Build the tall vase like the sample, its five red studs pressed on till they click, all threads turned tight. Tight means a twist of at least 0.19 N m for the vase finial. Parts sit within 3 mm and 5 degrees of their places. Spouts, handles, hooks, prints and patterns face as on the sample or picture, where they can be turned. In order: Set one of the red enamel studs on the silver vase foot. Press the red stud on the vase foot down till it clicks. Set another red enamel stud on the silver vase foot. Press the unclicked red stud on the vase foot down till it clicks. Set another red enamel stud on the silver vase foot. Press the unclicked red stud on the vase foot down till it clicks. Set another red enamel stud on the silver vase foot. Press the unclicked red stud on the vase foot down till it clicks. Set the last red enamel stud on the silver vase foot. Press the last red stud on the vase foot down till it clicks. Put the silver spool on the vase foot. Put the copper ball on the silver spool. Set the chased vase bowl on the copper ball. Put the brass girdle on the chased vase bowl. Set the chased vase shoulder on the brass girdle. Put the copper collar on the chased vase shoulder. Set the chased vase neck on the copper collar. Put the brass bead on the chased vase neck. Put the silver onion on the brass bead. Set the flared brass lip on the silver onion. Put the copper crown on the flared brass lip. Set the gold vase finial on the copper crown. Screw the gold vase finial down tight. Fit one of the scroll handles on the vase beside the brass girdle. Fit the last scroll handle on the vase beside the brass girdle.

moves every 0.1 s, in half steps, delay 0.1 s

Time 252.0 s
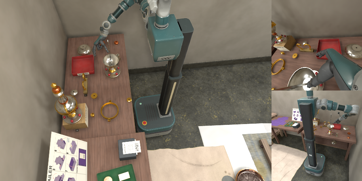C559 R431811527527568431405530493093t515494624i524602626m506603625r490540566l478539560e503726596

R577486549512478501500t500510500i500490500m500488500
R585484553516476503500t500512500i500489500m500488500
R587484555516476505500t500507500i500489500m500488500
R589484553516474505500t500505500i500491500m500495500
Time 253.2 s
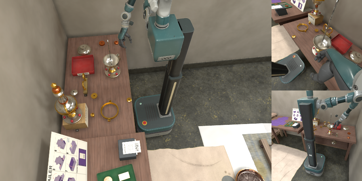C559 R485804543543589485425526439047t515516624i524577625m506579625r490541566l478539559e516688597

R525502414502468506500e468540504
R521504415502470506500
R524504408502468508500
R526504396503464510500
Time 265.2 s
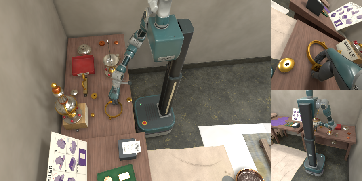C559 R463855442500600499471499404028t515525625i524568626m506568626r490541566l478540560e502790539

Rt500506499
R502502500t501507498i500495498m500497498
Rt501515495i499490497m500492497r500500498l501500498
Rt502523493i498485496m499488496r500500497
Rt502525492m499488496l501500497
Rr500500497
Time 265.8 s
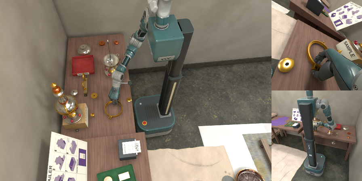C559 R463856442500600500471499404024t514527624i523565626m506565625r490540563l479540557e502790539

Rt503525492r500500497l501500498
Ri499487496m500490496l501500498
Rr500500497l500500498
hold
R502498498r500501497l500500498
R502484498
R502466498r500501498l500501498
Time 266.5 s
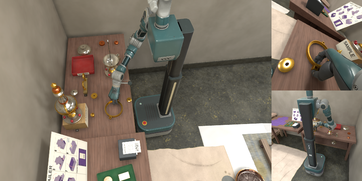C559 R463856442500600500471499404024t515527624i524565626m507565625r490540559l479540554e502790539

R502458498
R500462498
R500476500r500501499l500501499
hold
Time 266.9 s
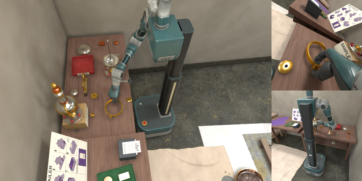C559 R463848442500600500471500404024t514527624i524565626m507566625r490541557l478541552e501789540

R502496498
Rr500501499
hold
hold
hold
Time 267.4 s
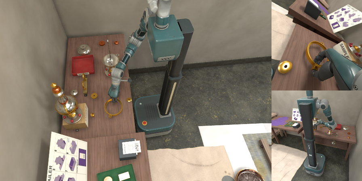C559 R463847442500600500471500404024t514527624i524565626m507566625r490543556l478541551e501789541

R502474500
R500446502
R497422510498504500500
R493412520498508500500
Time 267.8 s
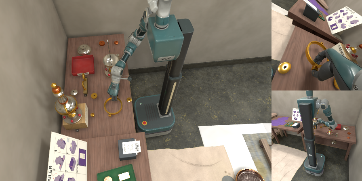C559 R463840443500600500470499404024t514527624i524565626m507566625r490543556l478541551e500788542

R486404535498514500500
R483404545500516500500
R481404549500518500500
R481404551500518500500
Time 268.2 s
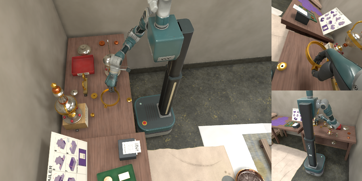C559 R459817453499600499459499409024t514527624i524565626m507566625r490543556l478541551e498784551

R481404551498516500500
R481404551498514500500t505525492
R481404551500512500500
R483404553500506502500
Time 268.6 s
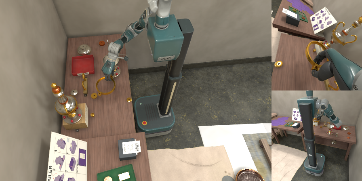C559 R454797464499600498449498414024t515527624i524565626m507566625r490543556l478541551e494778559

R485406555498500502500
R487406557498494500500
R490408561500486500500
R490410563500478500500e485438553
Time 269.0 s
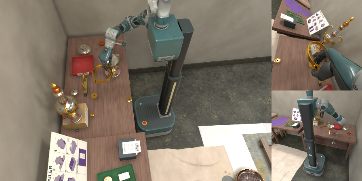C559 R451777477499600497453497412024t516527624i524565626m507566625r490543556l478541551e488766569

R494412564498470500500e495436554
R496416568498466502500e503436556
R499422578498468502500e517436557
R501432586498472500500
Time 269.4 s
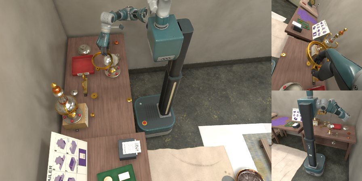C559 R450760493498600497474496404024t516527624i524565626m507566625r490543556l478541551e489753580

R504446594498480500500
R506460598498486500500e568450556
R508474600498496498500e577470543
R510486600498502498500e576502523
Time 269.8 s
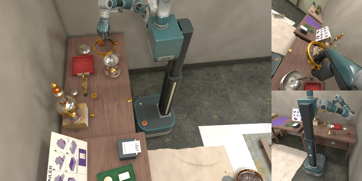C559 R451751511498600495485495401024t516527624i524565626m507566625r490543556l478541551e498744589

R510502600498504500500e570540502
R512520597498506500500
R510552572500506498500
R506582536
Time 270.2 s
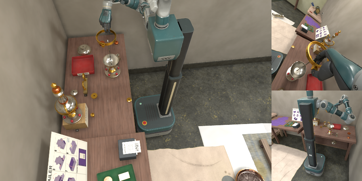C559 R453753532498600493481493402024t516527624i524565626m507566625r490543556l478541551e512750591

R503598510
R502602500t502524492
R504602498
R504600498
